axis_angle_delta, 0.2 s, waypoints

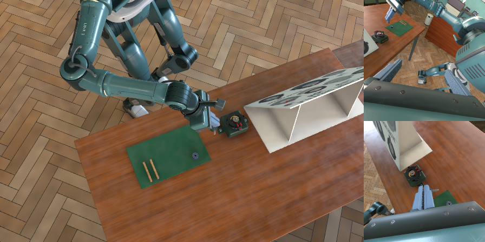R 575 -326 987, 45 37 -81, 64 -77 0, 2. L 383 97 1143, -25 -80 -54, -97 18 18, 110. Base. Camera 716 -760 1918, -22 36 -91, 79 61 5

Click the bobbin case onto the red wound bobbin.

right position: 0.7 2.6 0.0; rotation: 0.01 -0.05 1.00 9.5; gripper: 0.0
left position: 0.0 0.0 0.0
